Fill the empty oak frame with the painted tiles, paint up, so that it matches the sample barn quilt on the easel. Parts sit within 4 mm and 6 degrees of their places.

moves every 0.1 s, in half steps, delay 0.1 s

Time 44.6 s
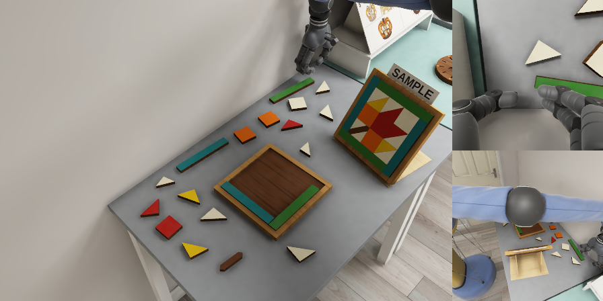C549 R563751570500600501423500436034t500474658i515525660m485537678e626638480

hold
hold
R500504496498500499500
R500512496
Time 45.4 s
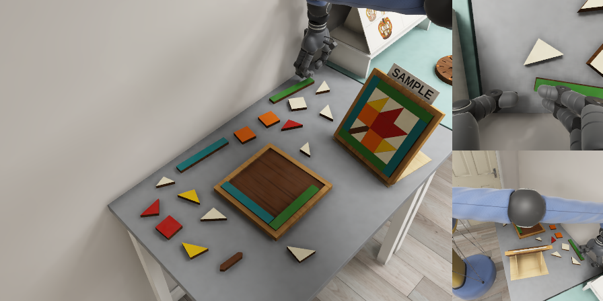C549 R563756569500600500423500436034t500474658i515525660m485537678e623641480

R507502488
R513498480
R519496474
R521496470e534492505
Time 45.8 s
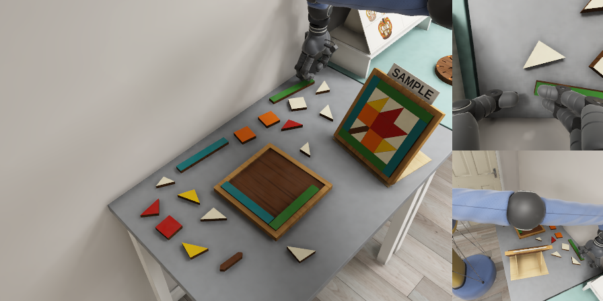C549 R564757568501600500423501436034t500474658i515525660m485537678e627641480

R516496475
R508494482
R503490490
R501482498
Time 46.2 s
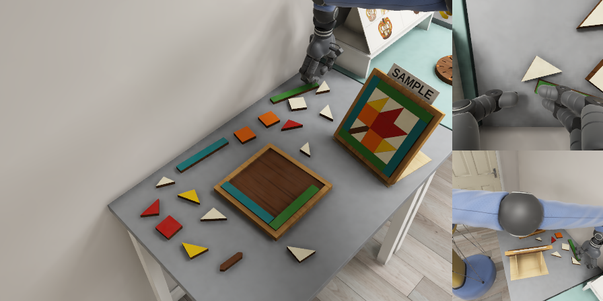C549 R567757563501600501423501436034t500474658i515525660m485537678e635638481

R498470499
R498462499
R499472497
hold
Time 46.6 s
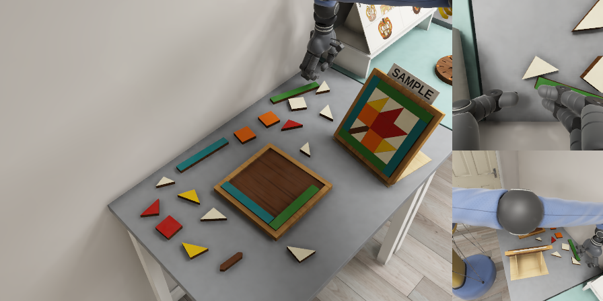C549 R567752564500600500423501436034t500474658i515525660m485537678e636635481

hold
hold
R497490494500488500500m500506494
R493484487500474500500m500498482
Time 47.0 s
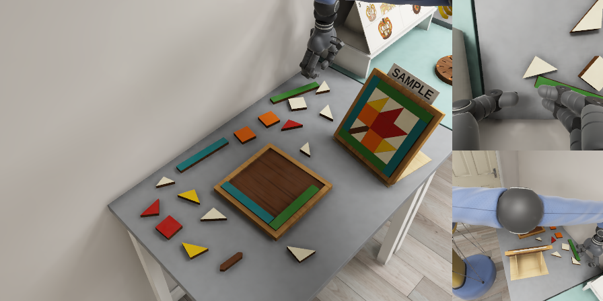C549 R567751564500600500423500436034t500474658i515525660m485537678e635635481

R489486483499462502500m500497483
R487492482499452502500m500493489
R484496480499442502500m500491497
R480498478497436501500i500498500m500501500
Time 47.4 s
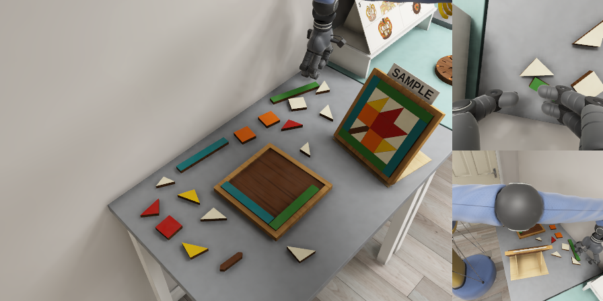C549 R565749561500600500443500418032t500474658i515525660m485533661e635632481

R479496475497436501500t500505497i500494498m500498498
R479494477497436501500t500498500i500499500m500499500e474502497
R481498476497434501500t500502499i500498499m500493499e471508498
R481506476497436501500t500497502i500503501m500498501e471512498
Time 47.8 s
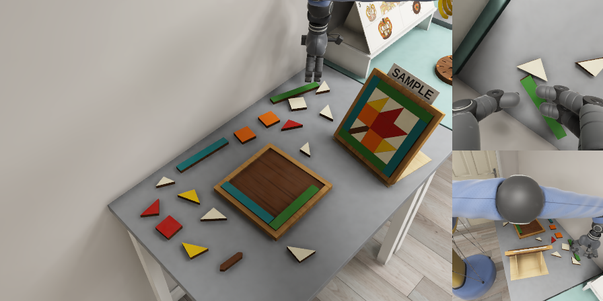C549 R560749557500600498489498401026t500476657i515521659m485530659e633629480

R482512479497442501500t500500501i500501501m500499500e473522499
R485516482497454501500t500498501i500503501m500498500
R490512485500466500500m500498500
R494506490500478500500
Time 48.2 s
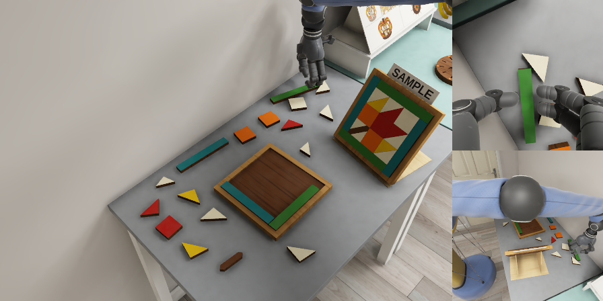C549 R556753553501600496532496405028t500475658i515523660m485526660e629631480

R497500494500490500500
hold
R500496496500500500500
hold
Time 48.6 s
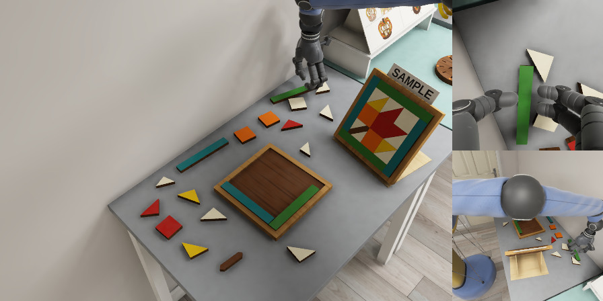C549 R555754552501600496542496409028t500474658i515524660m485525660e628631480

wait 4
R502496496
hold
hold
hold
R499506497
R499518497
R501524498
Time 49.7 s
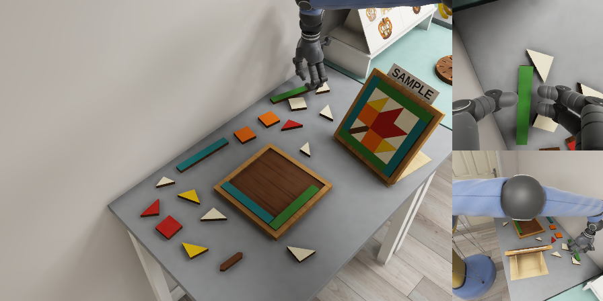C549 R555755552501600496542496409028t500474658i515525660m485525660e628631480

R501522498e486534501
R501514498e490532501
R501508498e488528500
R500502496e487524499
